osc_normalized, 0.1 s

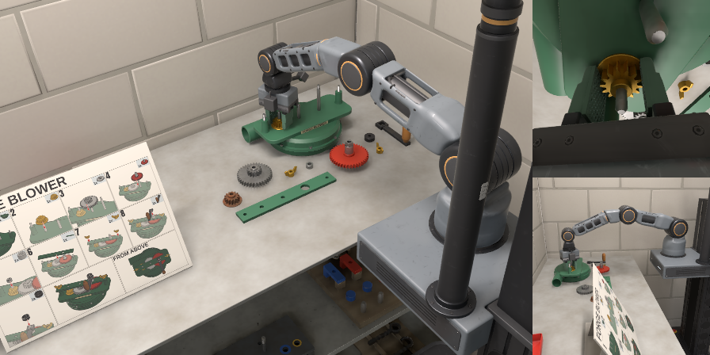R 684 70 86, 0 0 -100, -90 -43 0, 38. Base. Camera -552 787 1015, 69 -37 -62, -52 -85 -7

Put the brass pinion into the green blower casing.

[0.000, 0.000, 0.000, 0.000, 0.000, 0.000, -0.17, 0.000, 0.000, 0.000]
